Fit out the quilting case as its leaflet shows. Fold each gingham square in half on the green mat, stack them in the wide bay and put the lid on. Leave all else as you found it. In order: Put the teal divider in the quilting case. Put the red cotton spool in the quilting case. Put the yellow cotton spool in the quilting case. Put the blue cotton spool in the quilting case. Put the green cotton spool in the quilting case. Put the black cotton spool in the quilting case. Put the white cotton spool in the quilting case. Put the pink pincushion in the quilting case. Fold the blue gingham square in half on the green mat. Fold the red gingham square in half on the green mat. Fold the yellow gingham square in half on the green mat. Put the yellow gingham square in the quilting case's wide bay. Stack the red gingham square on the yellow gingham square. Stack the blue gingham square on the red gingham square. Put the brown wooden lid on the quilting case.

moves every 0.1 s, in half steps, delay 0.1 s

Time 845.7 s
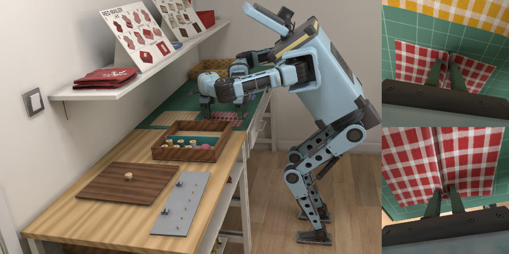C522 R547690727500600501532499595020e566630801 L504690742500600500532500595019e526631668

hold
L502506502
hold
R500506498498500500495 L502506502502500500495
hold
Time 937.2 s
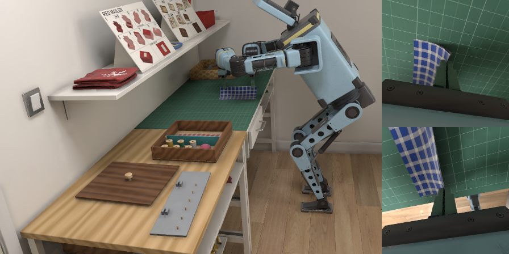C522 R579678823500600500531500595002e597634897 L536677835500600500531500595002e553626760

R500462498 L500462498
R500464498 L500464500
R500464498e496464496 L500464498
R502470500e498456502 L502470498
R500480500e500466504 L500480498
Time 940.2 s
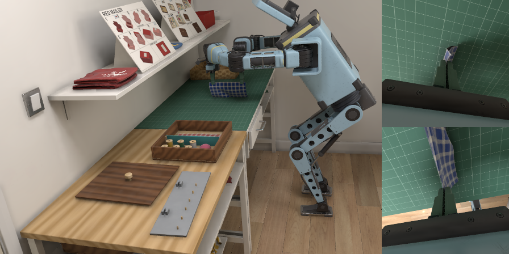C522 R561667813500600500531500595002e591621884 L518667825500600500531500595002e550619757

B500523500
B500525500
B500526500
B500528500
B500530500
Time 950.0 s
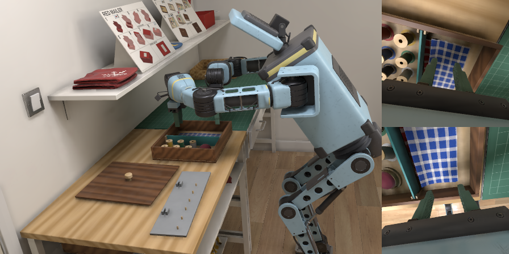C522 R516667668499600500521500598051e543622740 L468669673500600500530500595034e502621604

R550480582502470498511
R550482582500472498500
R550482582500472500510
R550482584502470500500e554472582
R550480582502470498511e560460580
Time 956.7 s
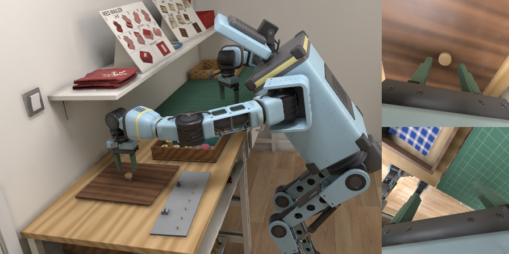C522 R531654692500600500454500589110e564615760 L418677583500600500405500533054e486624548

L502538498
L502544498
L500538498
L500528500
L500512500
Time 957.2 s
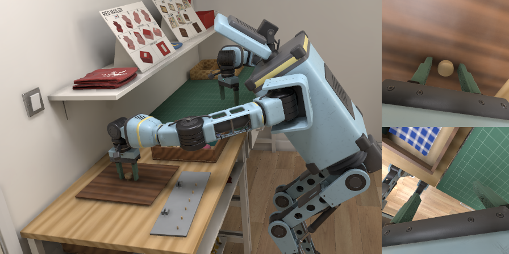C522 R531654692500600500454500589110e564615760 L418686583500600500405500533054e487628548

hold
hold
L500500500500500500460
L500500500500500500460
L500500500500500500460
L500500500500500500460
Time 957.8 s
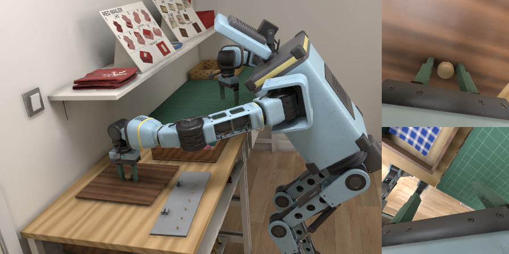C522 R531654692500600500454500589110e564615760 L418687583500600500405500533040e487629548

hold
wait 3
L500490500
L502478498
L504464498
L506458500
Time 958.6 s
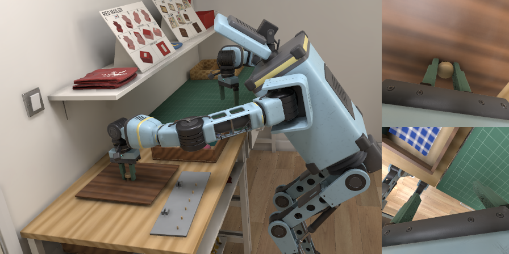C522 R531654692500600500454500589110e564615760 L418686583500600500405500533029e487628547

L506456500
L508460497
L516466495
L526472492
L535472490
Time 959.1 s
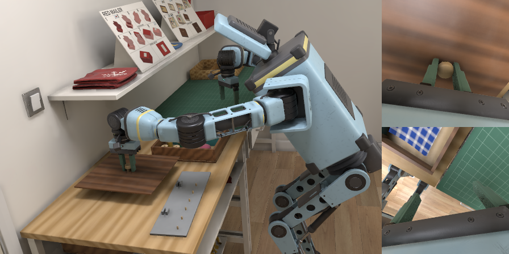C522 R531654692500600500454500589110e564615760 L421676582500600500405500533029e487624543

L539468489
L536472492
L526480494
L512488497
L504494498
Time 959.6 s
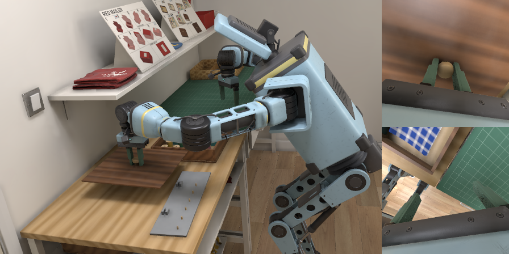C522 R531654692500600500454500589110e564615760 L429669580500600500405500533029e491622533

hold
L500498500
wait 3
L500498502
hold
hold
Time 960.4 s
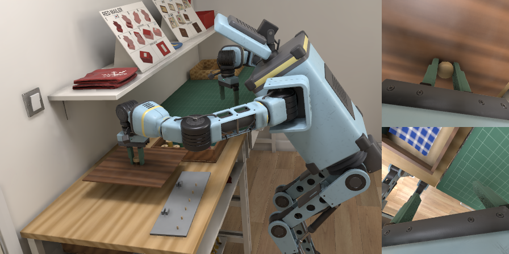C522 R531654692500600500454500589110e564615760 L430669580500600500405500533029e491622533

hold
L530492498500508500500
L562488498500520500500
L578488505500526500500
L583490514500530498500e523494458
L578490529500532498500
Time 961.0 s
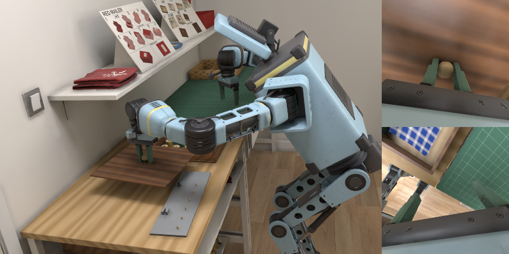C522 R531654692500600500454500589110e564615760 L440667580499600500410499544029e495622526

L573488539500534498500
L564488550500536500500
L556490556500536500500
L551492565500534498500
L545494569500534500500
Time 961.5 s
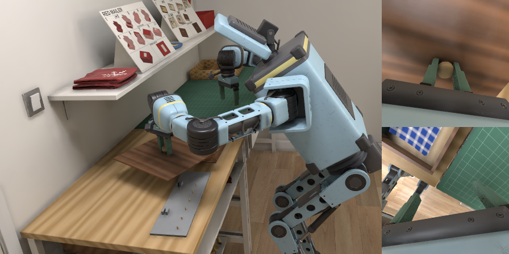C522 R531654692500600500454500589110e564615760 L459665591500600500429500570029e495622525

L539496572500534500500
L535496572500534500500
L533498574502532500500e478494556
L531498574502532500500
L529498574500534500500
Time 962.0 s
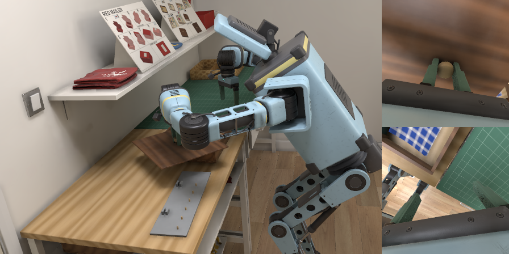C522 R531654692500600500454500589110e564615760 L469664611500600500455500589029e489622538

L527498574500534500500
L523498573500534500500
L523500569500534500500
L523500567500534500500
L522500565500532500500
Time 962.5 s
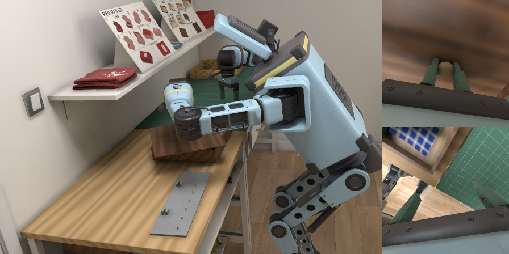C522 R531654692500600500454500589110e564615760 L476664631500600500486500599029e485622556

L520500561502530500500
L518502557502530502500
L518504551500528502500
L515504543500524500500
L510504535500520500500
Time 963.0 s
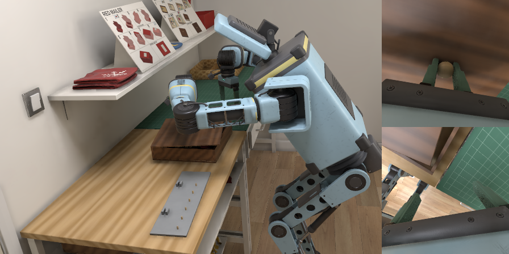C522 R531654692500600500454500589110e564615760 L481666647500600500516500599029e484622571

L510506529500516500500
L507506522500512500500
L505506516502508500500
L503506508502504500500
L502504502500502500500
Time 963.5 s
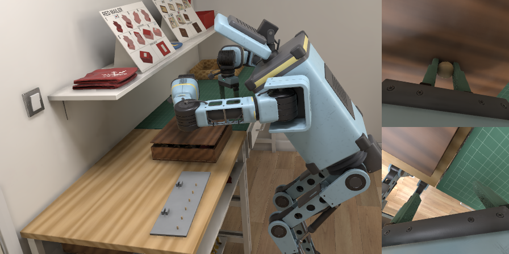C522 R531654692500600500454500589110e564615760 L484668655500600500530500595029e485623578

hold
hold
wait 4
L500498498
hold
hold
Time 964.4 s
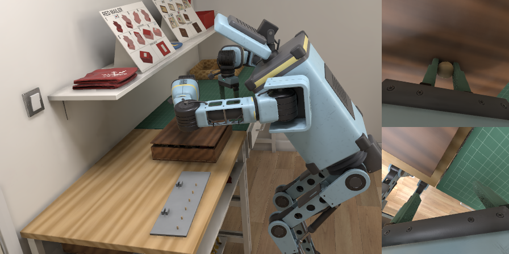C522 R531654692500600500454500589110e564615760 L484668655500600500531500595029e485623578

hold
L502504500
L502508500
L500510500
L498508500
L500506500
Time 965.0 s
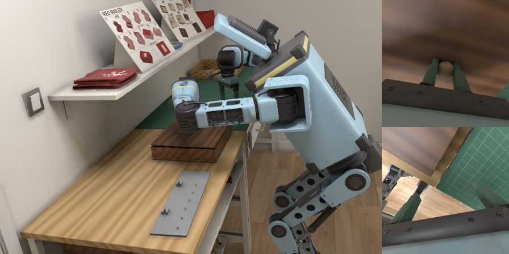C522 R531654692500600500454500589110e564615760 L484671655500600500531500595029e485624578

L500504500
L500504500
L500506500
L500508500
L500510500
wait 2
L500506500
L500500502
L498500502
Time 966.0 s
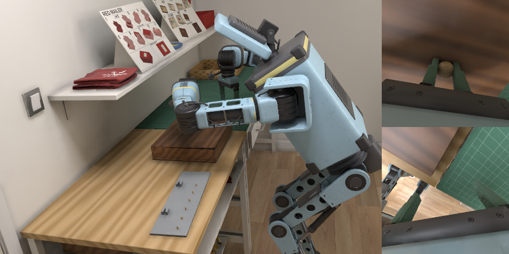C522 R531654692500600500454500589110e564615760 L484671655500600500531500595029e485625578

hold
hold
L498500502
L498504502
L500506500
L500504500
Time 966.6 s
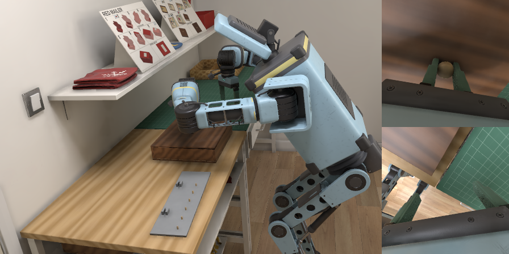C522 R531654692500600500454500589110e564615760 L483672655500600500531500595029e485625578

L500504500
L500506500
hold
L502508498
hold
hold
L502512500
L502516500
L502520498
L502524498
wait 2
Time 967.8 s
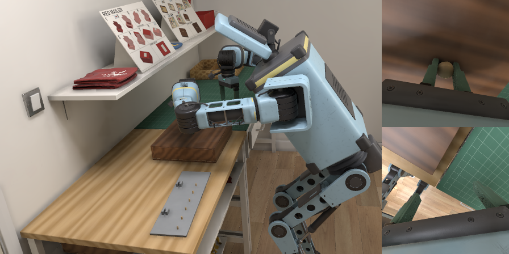C522 R532654692500600500454500589110e564615760 L483672655499600501531500595029e485625578

L502512498
L502504498498500498521
L502502498
L502500500
hold
L502496500500500500534
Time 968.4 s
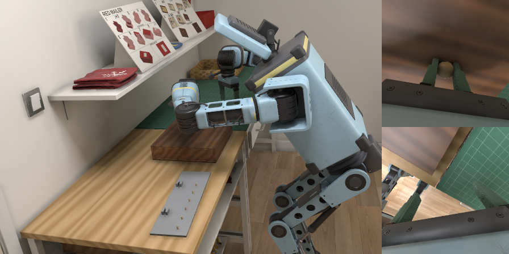C522 R531654692500600500454500589110e564615760 L484672655500600500531500595029e485625578

L502480498
L502462498500500500525
L502456498
L503456492500500500520
L514456463e496472466
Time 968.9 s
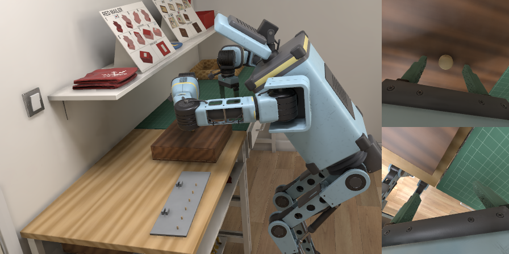C522 R531654692500600500454500589110e564615760 L484665655500600500531500595082e485622578

L525458430498500500508e494474438
L523472424e497464428
L517486433e499470434
L517488427e503486428
L520490412500500498505e508496415
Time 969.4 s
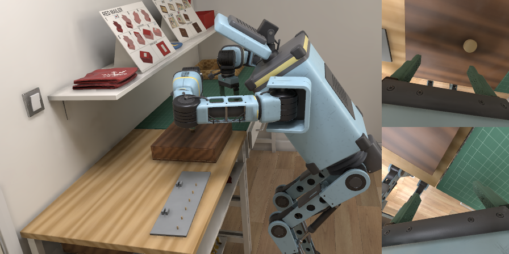C522 R531654692500600500454500589110e565615760 L490657638499600500531500595097e484614564

L520486406
L520488404500500500503
L522488406
L522488406498500498503
L522488406
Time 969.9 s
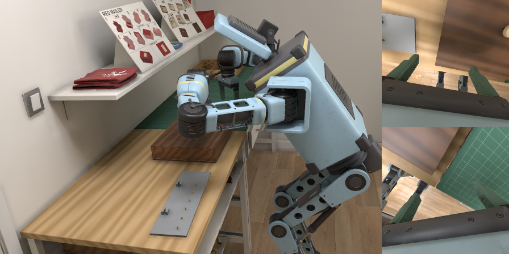C522 R531654692500600500454500589110e565615760 L495653613499600501531500595108e489613539

L520488410
L515490427
L510492447e534492446
L506496474e518494473
hold
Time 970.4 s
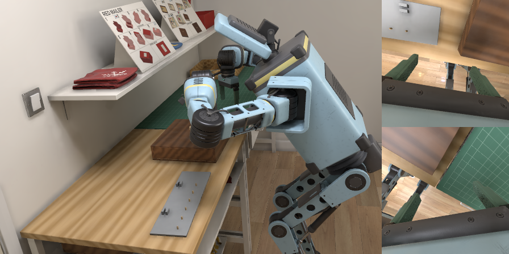C522 R531653692500600500454500589110e565615760 L500650593500600500531500595108e499613519

L500500500
hold
hold
hold
hold
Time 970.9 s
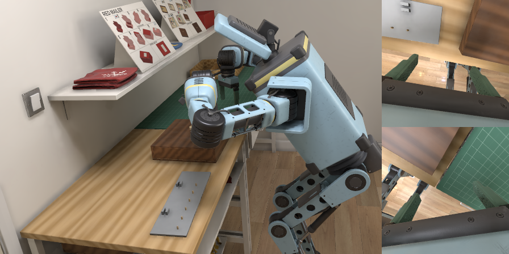C522 R531654692500600500454500589110e564615760 L500650593500600500531500595108e500613518

hold
hold
hold
hold
hold
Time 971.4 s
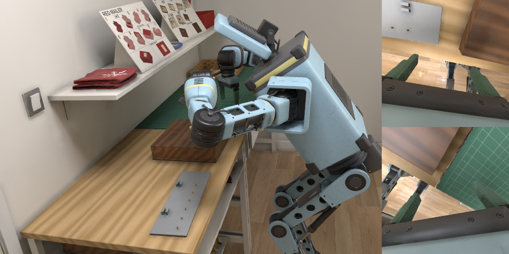C522 R531654692500600500454500589110e564615760 L500650593500600500531500595108e500613518

done
